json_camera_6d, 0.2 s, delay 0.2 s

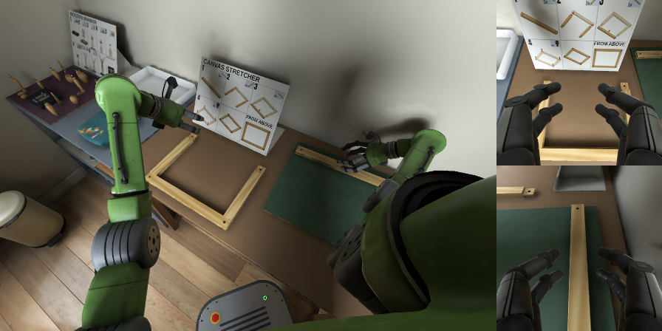R 382 -30 829, -62 13 77, 48 -71 52, 53, tips 18 -35 147, 18 34 146, -18 34 146, -18 -34 146. L -188 -147 676, 33 0 94, 85 42 -30, 53, tips 18 35 146, 18 -35 146, -18 -34 146, -18 34 146. Base. Head -19 54. Camera 727, 0 -58 -81
{"right": {"position": [0.382, -0.030, 0.829], "rotation": [-0.614, -0.693, -0.377, 0.482, -0.708, 0.515], "gripper": 0.053, "thumb": [0.018, -0.035, 0.147], "index": [0.018, 0.034, 0.146], "middle": [-0.018, 0.034, 0.146], "ring": [-0.018, -0.034, 0.146]}, "left": {"position": [-0.188, -0.147, 0.676], "rotation": [0.398, -0.907, -0.139, 0.855, 0.422, -0.303], "gripper": 0.053, "thumb": [0.018, 0.035, 0.146], "index": [0.018, -0.035, 0.146], "middle": [-0.018, -0.034, 0.146], "ring": [-0.018, 0.034, 0.146]}, "base": [0.000, 0.000, 0.000], "head": [-0.324, 0.946]}

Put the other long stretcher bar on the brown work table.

{"right": {"position": [0.383, -0.029, 0.831], "rotation": [-0.618, -0.692, -0.373, 0.486, -0.709, 0.512], "gripper": 0.053, "thumb": [0.018, -0.035, 0.147], "index": [0.018, 0.035, 0.146], "middle": [-0.018, 0.034, 0.146], "ring": [-0.018, -0.034, 0.146]}, "left": {"position": [-0.189, -0.147, 0.676], "rotation": [0.398, -0.907, -0.138, 0.855, 0.421, -0.303], "gripper": 0.053, "thumb": [0.018, 0.035, 0.146], "index": [0.018, -0.035, 0.146], "middle": [-0.018, -0.034, 0.146], "ring": [-0.018, 0.034, 0.146]}, "base": [0.000, 0.000, 0.000], "head": [-0.324, 0.946]}
